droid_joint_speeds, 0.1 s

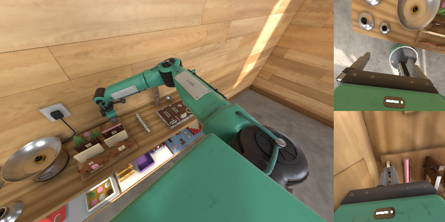R joints 92 18 -111 76 -91 65 -29, 703 -79 38, 15 0 -99, -99 3 -15, 8. L joints 106 73 -82 119 -74 108 -131, 449 374 314, 0 0 -100, 0 -100 0, 110. Torso joints 606. Base. Camera 118 -49 599, 54 -44 -71, -63 -78 0

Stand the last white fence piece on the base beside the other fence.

[0.16, 0.11, 0.04, 0.22, 0.05, 0.13, 0.06, 0.96, 0.00, 0.01, 0.00, 0.01, 0.00, 0.00, 0.01, 0.00, 0.001, 0.000, 0.000, 0.00]
